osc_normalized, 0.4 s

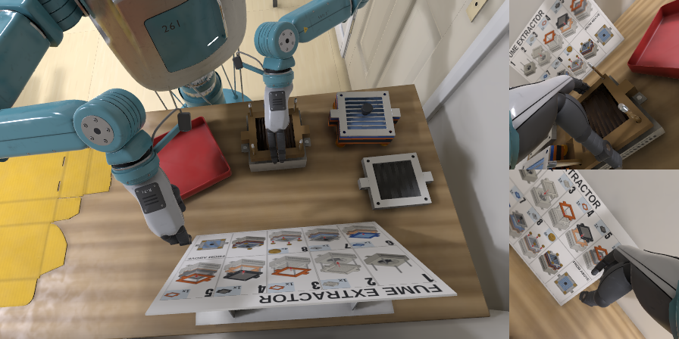R 597 -248 193, 0 -1 -100, 96 -30 0, 26, tips 15 18 124, 15 75 125, 7 44 74. L 489 25 62, 1 -1 -100, -86 51 -1, 96, tips 15 28 114, 21 -117 118, 4 -115 121. Base. Camera 782 -166 705, -35 14 -92, 55 83 -9

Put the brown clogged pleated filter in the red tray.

[0.000, 0.000, 0.000, 0.000, 0.000, 0.000, 0.47, 0.000, 0.000, 0.000, 0.000, 0.000, 0.000, 0.000, 0.000, 0.000, -0.001, 0.001, 0.000, 0.008, -0.003, 0.014, -1.00, 0.005, -0.135, 0.054, -0.005, 0.094, 0.034, 0.000, 0.066, 0.025, 0.000, 0.000, 0.000]
